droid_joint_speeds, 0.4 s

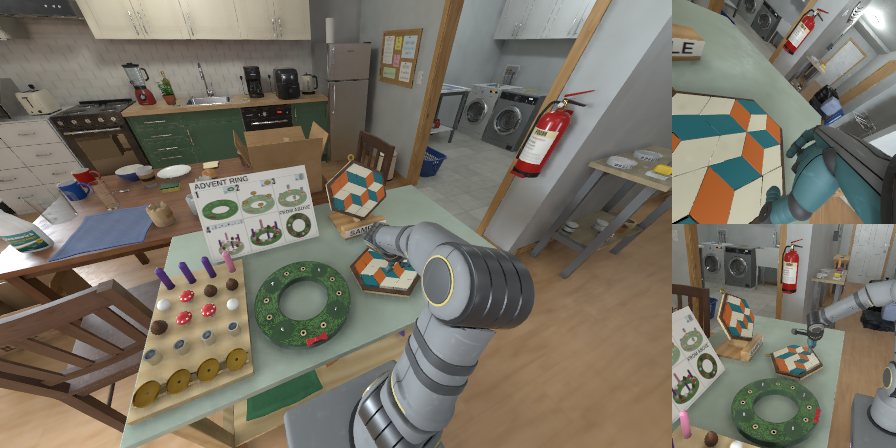R joints 79 15 59 121 -63 54 111, 380 -240 882, 3 0 -100, -2 -100 0, 27, tips 13 12 91, 13 66 91, 6 37 62. Torso joints 466. Base. Camera 19 126 1450, 72 -29 -63, -38 -93 0

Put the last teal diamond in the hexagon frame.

[0.42, 0.14, -0.13, -0.36, 0.05, -0.14, -0.72, 0.66, 0.000, 0.000, 0.000, 0.000, 0.000, 0.000, -0.003, 0.000, 0.002, 0.000, 0.000, 0.000, 0.000]
